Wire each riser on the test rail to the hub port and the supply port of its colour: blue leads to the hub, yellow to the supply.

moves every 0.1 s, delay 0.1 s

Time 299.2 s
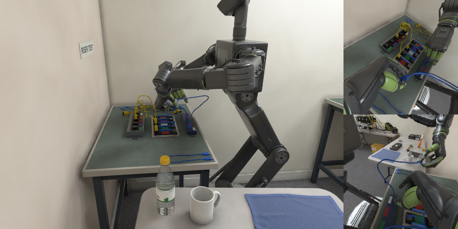C520 R516591549548587489495490401016t515525624i515569625m506544574r490540566l478539559e517576647 L500585505560568542578463450012t514469625i524443626m507441625r490457556l478458551e553535430

R484489494483520506500 L498463522501498499500
R482489493482522506500 L496484531501498499500
R482490492481523505500 L495511535501498499500
R482493489481524505500 L496528526501498498500
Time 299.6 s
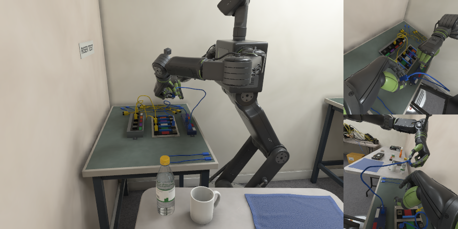C520 R509586545533583456469465412016t515525624i515569625m506544574r490540566l478539559e526580656 L498575515559567545579463451012t514469625i524443626m507441625r490457556l478458551e546534434

R483495488482524505500 L498532514501498499500
R486496487484523505500 L500528505e495508503
R489498487486521505500 L502520501501499500500
R492500489489517505500 L502510500
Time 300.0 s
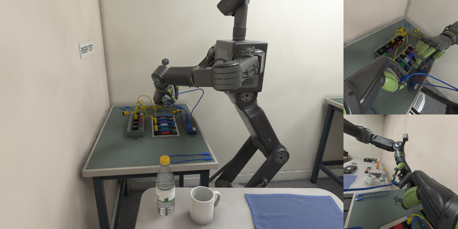C520 R500584539507570429447442438016t515525624i515569625m506544574r490540566l478539559e538592653 L497587521560565547579462452012t514469625i524443626m507441625r490457556l478458551e544537435

R495502491492512504500 L501503500
R495504490496507502500
R495505489
R497504492
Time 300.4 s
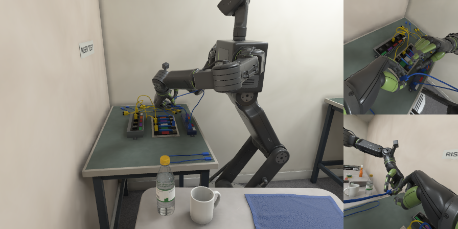C520 R497584533493562422441434453016t515525624i515569625m506544574r490540566l478539559e545601645 L498589521559565548579462452012t514469625i524443626m507441625r490457556l478458551e544538435

hold
hold
hold
R505503494501503503500 Lt504484496
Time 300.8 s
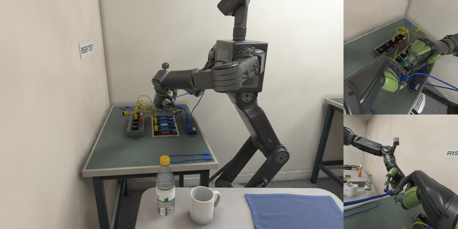C520 R497585532493563422441435453016t515525624i515569625m506544574r490540566l478539559e545601644 L497589521559565547579462452012t514469625i524443626m507441625r490457556l478458551e544538435

R508507487502505505500
R509507484503505506500
R508505487503504505500
R507505490502503503500
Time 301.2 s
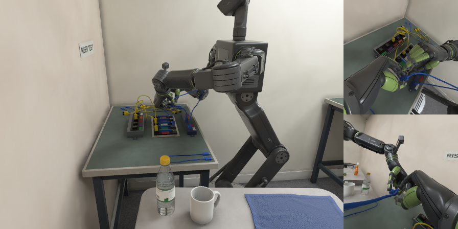C520 R499588527484564425443432454016t515525624i515569625m506544574r490540566l478539559e552608635 L497589520559565547579462453012t515469625i524442626m507441625r490457556l478458551e544538435

R505503493
R503500497
hold
R501499501
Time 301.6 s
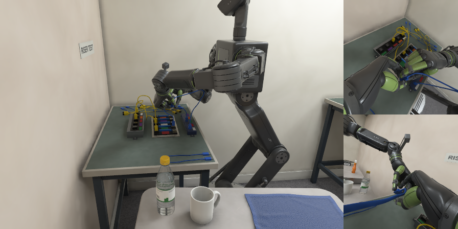C520 R500589524481565426443431454016t515525624i515569625m506544574r490540566l478539559e554609632 L497589520559565548579462452012t515469625i524442626m507441625r490457556l478458551e544538435

Rt500505500i500496500 Lt502484495m499505498
hold
Ri500496500
Rt499504500i500496500
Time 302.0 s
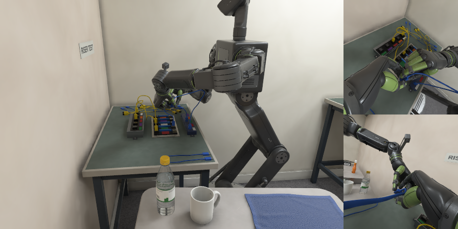C520 R500589524482565426443432454011t515529624i515565625m506544574r490540566l478539559e554609632 L497589520559565548579462452012t514469625i524442626m506441625r490457556l478458551e544538435

Ri500496500
Rt500504500i500495500
Rt500504500i500495500
Rt500504500i500495500
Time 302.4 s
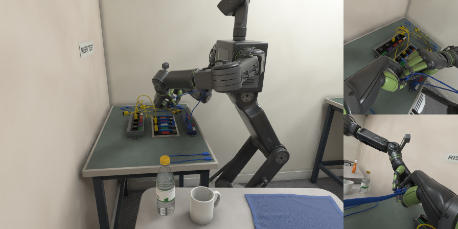C520 R500589524482565426443432454004t515533624i515560625m506544574r490540566l478539559e554609632 L497589520559565548579462452012t514469625i524442626m506441625r490457556l478458551e544538435

Rt500504500i501495500
Rt500504500i500500499
Rt500504500i500501499
Rt500503499i501494499
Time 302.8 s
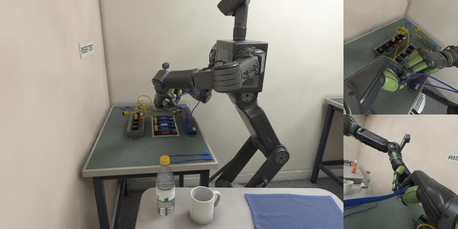C520 R500589524481565426443431454000t515537625i516559626m506544574r490540566l478539559e554609632 L497589520559565547579462452012t514469625i524442626m506441625r490457556l478458551e544538435

Rt501506498i502489498m500500498r500500498l501500499
Rt501510496i502485496m500500497r500500497l501501497
Rt501511496i502485495m500500497r500500497
Rm500500497r500500497l501500497
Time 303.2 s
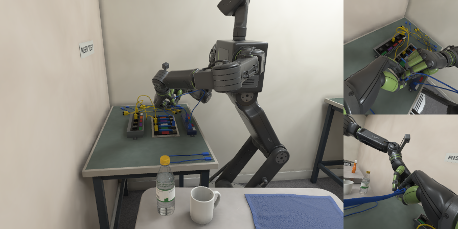C520 R500589524481565426443431454000t515538624i516557626m506544572r490540564l479540557e554609632 L497589521559565548579462452012t514469625i524442626m506441625r490457556l478458551e544538435

Rm500500497r500500497l500500498
Rm500500497r500500497l500500498
hold
Rm500500497r500501497l500501498 Lt502488497i499506498m500504499
Lt501496499i500502499m500501499
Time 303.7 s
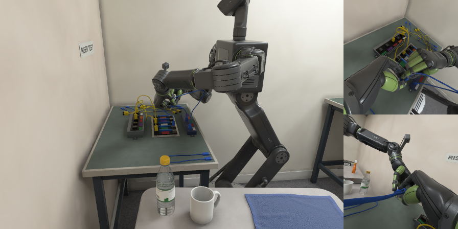C520 R500589524481565426443431454000t515537624i516556626m506544568r490540560l479540554e554609632 L498589521559565548579462452012t514469625i524442626m506440625r490457556l478458551e544538435

Rm500500497r500501498l500501498 Lt500501500i500499500m500499500
Lt500503500i500497500m500497500
Rm500500497r500501498l500501498 Lt500505500i500495500m500495500
Lt501507500i499490500m500492500r500502504l500502503
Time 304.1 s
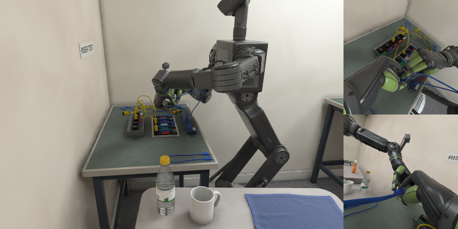C520 R500589524482565426443432454000t515537624i516556626m506544565r490541557l478541552e554609632 L497589520559565548579462453017t514471625i524440626m506438625r490457556l478458551e544538435

Lt501504500i499492500m500495500r500501504l500501503
Rm500501499r499501499 Lt501501499r500500505l501502505
Li500499500r500501505l501501502
Lr500500503l501502503
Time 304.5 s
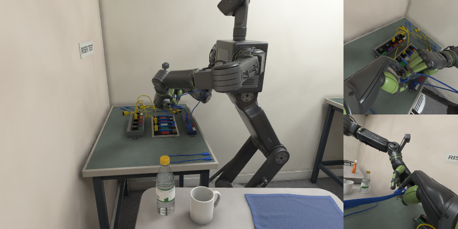C520 R500589524482565426443432454000t515537624i516556626m506545563r490542556l478542551e554609632 L497589520559565548579462453029t515476625i524431626m506432625r490458561l478460555e544538435

L500498501t500499500r500500502l501501503
L496493497r500500502
L491487493l500500502
L486483489
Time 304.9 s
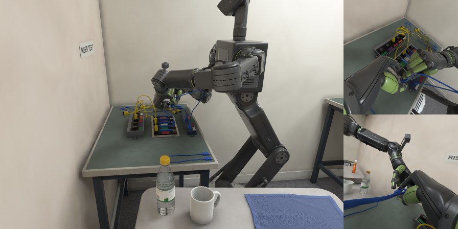C520 R500589524482565426443432454000t515537624i516556626m506545562r490543556l478542550e554609632 L496587519559565548579462453028t515475624i524431626m506432625r490459565l479461558e543537435

R501497501501500501500 L485481487r500501501l500500501
R501485501505499501500 L491483482
R501470502510497500500e468491489 L499486476
R501458507515494500500e447480488 L504485467
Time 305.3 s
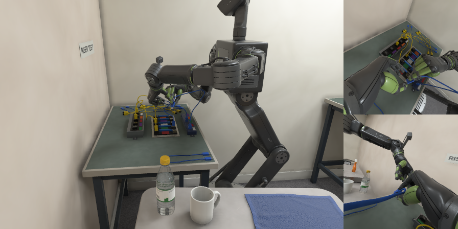C520 R500585524482568429444434450000t515537624i516556626m506545562r490543556l478542550e547608629 L491581512559565548579462453028t515474624i524431626m506432625r490460566l479461559e545535434

R501452514518493500500e433467492 L506482460
R501456526519492500500e433457503 L506481458
R501465537519491500500e446454516 L505479459
R500480546519490500500e466459529 L506478460
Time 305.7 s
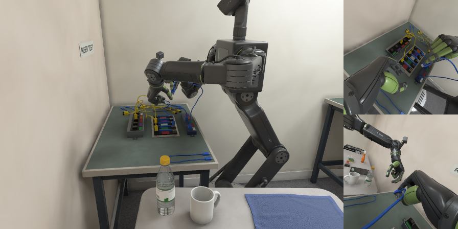C520 R500568532488584448450449430000t515537624i516555626m506545562r490543556l478542550e522591631 L493574495559565548580462453028t515474624i524431626m506432625r490460566l479461559e554533430

R499495550518489500500e485467537 L506479463
R498510548516488499500e501479540 L504484477
R498521545515487499500e511487537 L502491494
R498530540514487499500 L500498508
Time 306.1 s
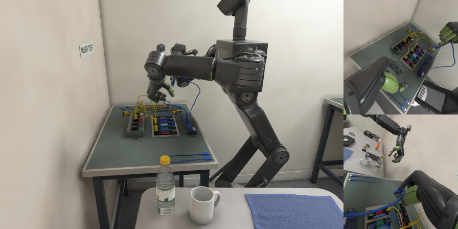C520 R499568553495595469463470412000t515537624i516555626m506545562r490543556l478542550e520581647 L495566482559565548580462453028t515474624i524431626m506432625r490460566l479461559e558532428

R498537536513487498500 L499502514
R498542530512486498500 L500502510
R499544524511485498500 L501500504
R500547519509485498500
